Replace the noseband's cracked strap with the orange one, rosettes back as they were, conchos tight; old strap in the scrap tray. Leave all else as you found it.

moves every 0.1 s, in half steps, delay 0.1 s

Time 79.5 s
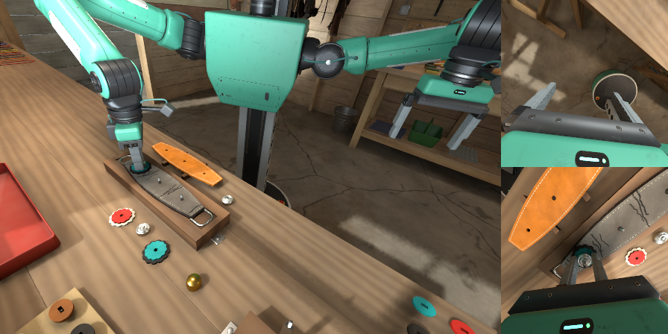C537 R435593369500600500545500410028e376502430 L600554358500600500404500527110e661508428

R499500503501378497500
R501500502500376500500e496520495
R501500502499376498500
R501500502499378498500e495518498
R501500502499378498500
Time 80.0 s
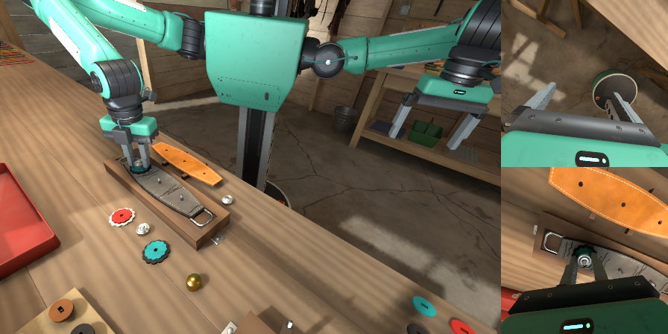C537 R435593369500600500600500501028e373507430 L599554358500600500404500527110e661508428

R501500502499376498500
R501500502499376498500e494518501
R502500504501378497500
R502500504501378497500e496514500
R502500504501376497500
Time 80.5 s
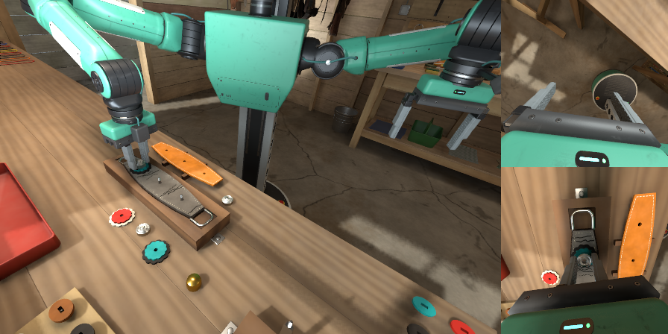C537 R435593369499600500543501591028e371511430 L599554358500600500404500527110e661508428

R502500504502376499500
R502500504500378500500e498516496
R501498502501378497500
R501498502501376497500e497512499
R501498502499376498500
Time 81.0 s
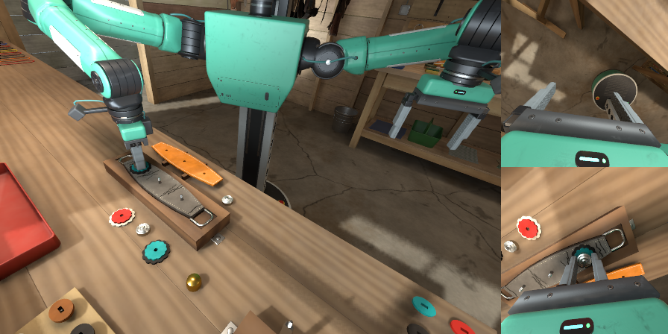C537 R435593369500600500437500578028e370515430 L600554358500600500404500527110e661508428

R501498502500378500500
R501498502499378498500e499510498
R502498504499378498500
R502498504499386498510
R502498504499426498507
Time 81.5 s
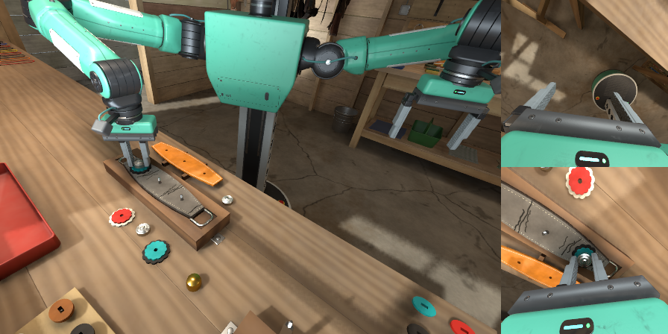C537 R435592369500600500403500477028e369518430 L599554358500600500404500527110e661508428

R499498503500472500500
R498498501500496500500
hold
hold
hold
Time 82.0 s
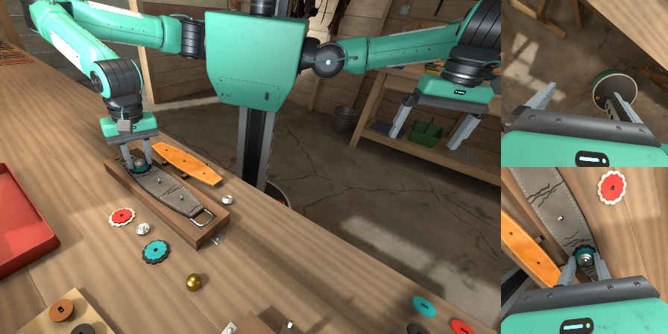C537 R436592369500600500416500447035e369519430 L600554358500600500404500527110e661508428

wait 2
R499500503500550500500e502492499
R499500503500600500500
R499498503500620500500e505488498
R499498503500622500500
R499498503501624502500
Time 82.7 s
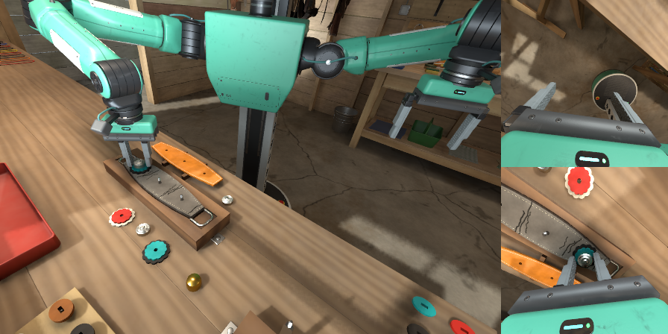C537 R436593369500600500400500501035e369517430 L600554358500600500404500527110e661508428

R499498503500622500500e504488498
R499498503500622500500
R499498503500622500500
R499500503500622500500e507486497
R498498501500622500500
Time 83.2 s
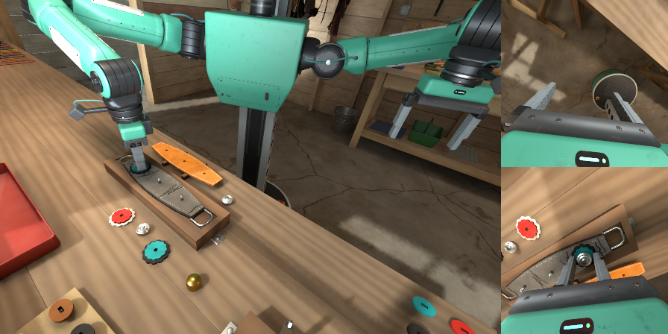C537 R436592369500600500458500591035e370515430 L600554358500600500404500527110e661508428

R499498503501622502500
R499498503501624502500e505484498
R499498503498624501500
R499498503498622501500
R499500503500622500500e507486497
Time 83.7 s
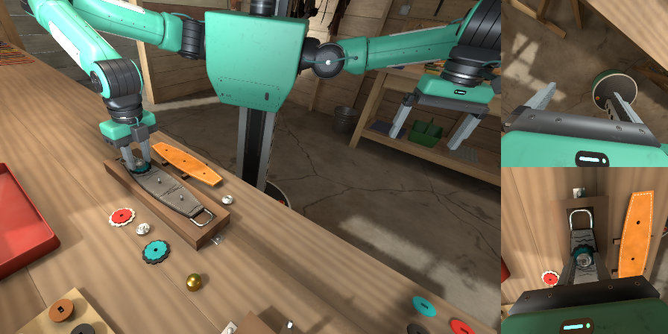C537 R436592369500600500563500577035e372510430 L600554358500600500404500527110e661508428

R498500501500622500500
R498498501500624500500
R499498503500622500500e508482499
R497498503501622502500
R499498503501622502500
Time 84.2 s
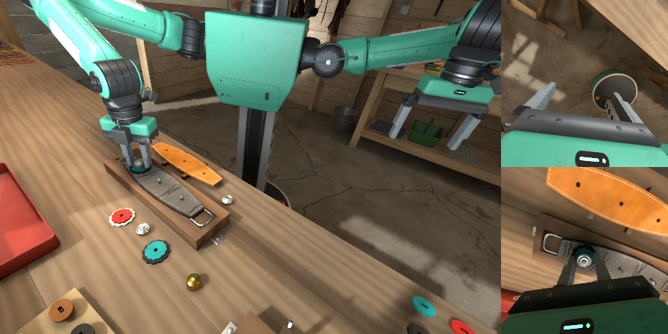C537 R435593369500600500597500477035e373506430 L600555358500600500404500527110e661508428

R499498503500622500500e514478496
R499498503500624500500
R499498503500622500500
R499500503501622502500
R499500503501624502500e519474494
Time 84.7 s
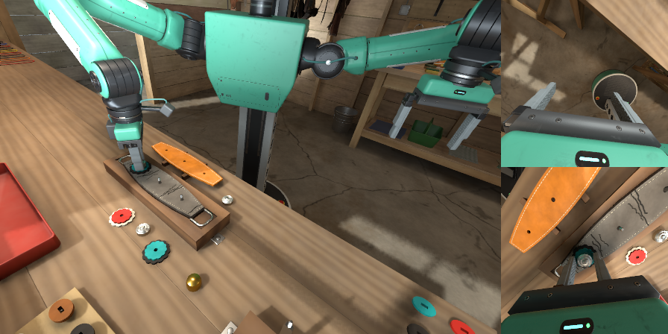C537 R436592369501600500510500401035e377499429 L600554358500600500404500527110e661508428

R498498501498614501465
R499498503498572501500
R497498503500528500500
hold
hold
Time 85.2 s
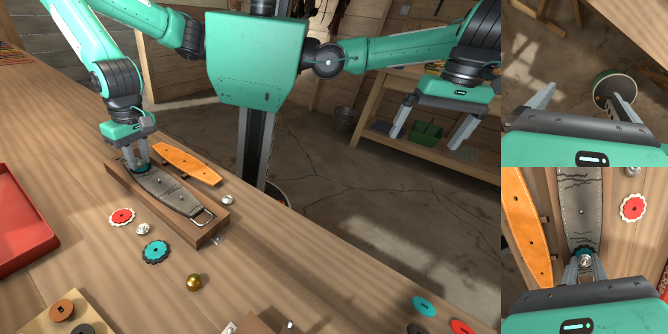C537 R436593368500600500447500415027e379495429 L600555358500600500404500527110e661508428

hold
R500498504500450500500
R500498504500400500500
R499498503500378500500e487524499
R499498503502376499500
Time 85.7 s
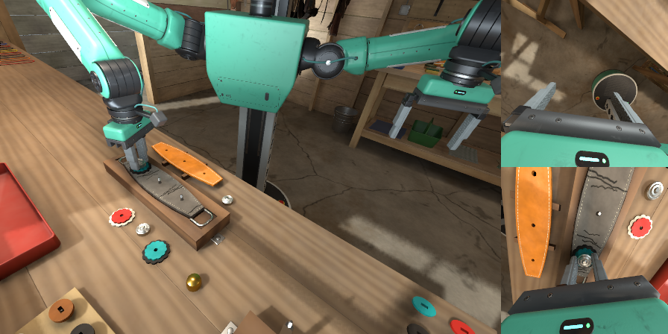C537 R436593369500600500500500400027e377499429 L599554358500600500404500527110e661508428

R499498503502376499500
R499498503499376498500e488526499
R499498503499378498500
R499498503499378498500
R499498503499378498500e495520498
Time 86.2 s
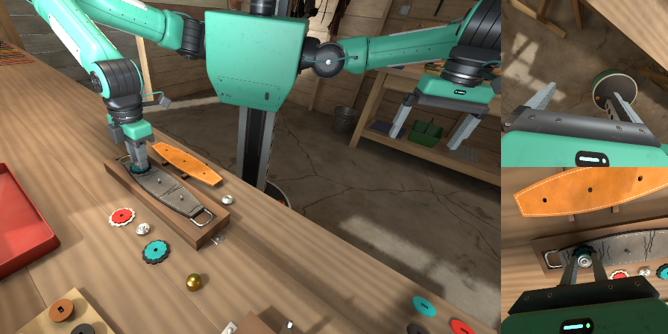C537 R435592369500600500585501447028e374504430 L600554358500600500404500527110e661508428

R501498502499376498500
R501498502499376498500
R501498502499378498500
R501498502499378498500e496516500
R501498502501378497500
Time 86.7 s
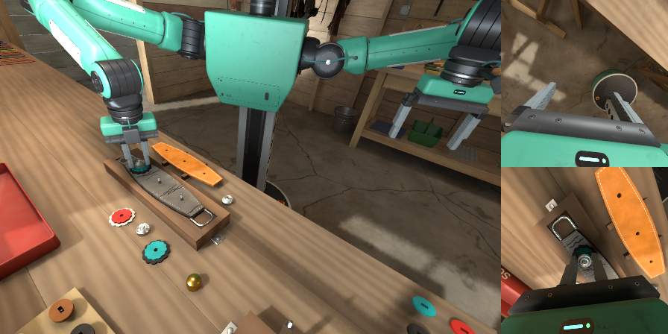C537 R435592369499600500584501554028e372509430 L599554358500600500404500527110e661508428

R501498502501378497500
R501498502501376497500e494514501
R502498504501376497500
R502498504501378497500
R502498504502378499500e498516496
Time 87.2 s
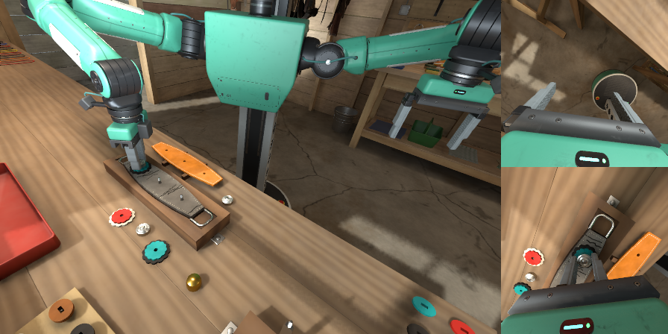C537 R435592369499600500488500599028e371512430 L599554358500600500404500527110e661508428

R502498504502376499500
R502498504502376499500e500512496
R502498504502378499500
R502498504500378500500e497512499
R502498504499378498500
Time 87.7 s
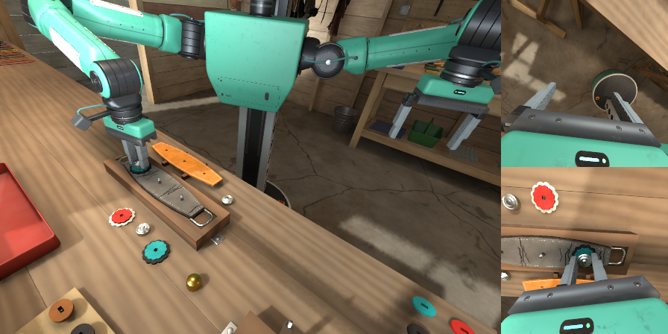C537 R435592368500600500402500521027e369517430 L599554358500600500404500527110e661508428

R502498504502376499500e497510499
R502498504502386499510
R502498504500426500508
hold
hold
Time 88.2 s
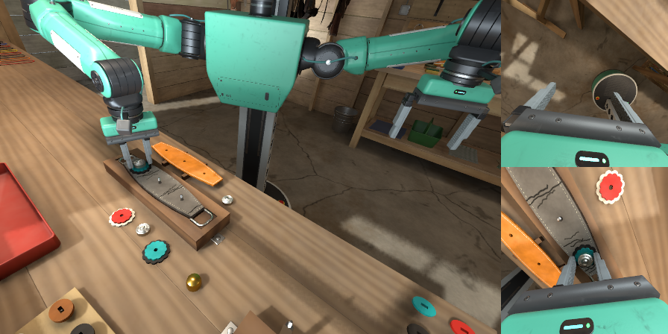C537 R436592369500600500415500447035e369519430 L600554358500600500404500527110e661508428

hold
hold
R499498503500550500500e502494499
R499498503500600500500
R499498503500620500500e504488498
R499498503500622500500
